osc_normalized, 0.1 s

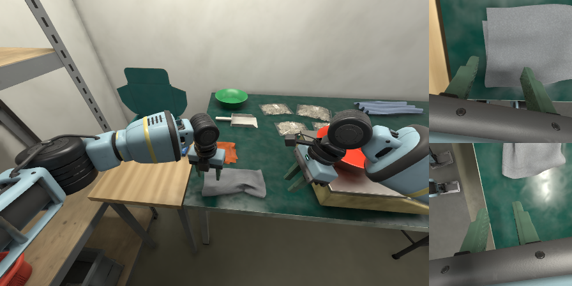R 498 -197 118, -2 27 -96, 100 4 -1, 32. L 553 56 53, 2 -4 -100, -16 -99 4, 57. Base. Head 5 42. Camera 214 7 517, 74 6 -67, 9 -100 0

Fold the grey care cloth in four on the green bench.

[0.000, -0.006, 0.010, 0.011, 0.000, 0.001, 0.41, 0.005, -0.002, -0.014, -0.008, 0.005, 0.074, -0.04, 0.000, 0.000, 0.000, 0.000, 0.000]
